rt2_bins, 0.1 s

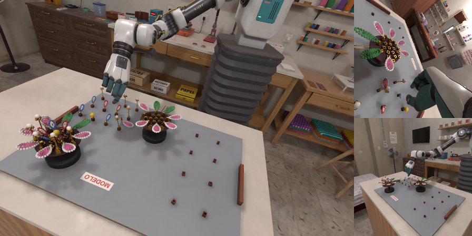R 492 -554 123, 13 -27 -96, 95 33 3, 9, tips 15 29 124, 16 63 125, 7 44 72, -10 40 64, -21 39 58. Base. Camera 1015 -361 475, -80 5 -60, -7 98 16

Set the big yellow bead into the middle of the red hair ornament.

0 130 113 118 122 126 116 225 128 128 128 128 128 128 128 128 128 128 128 128 128 128 128 128 128 128
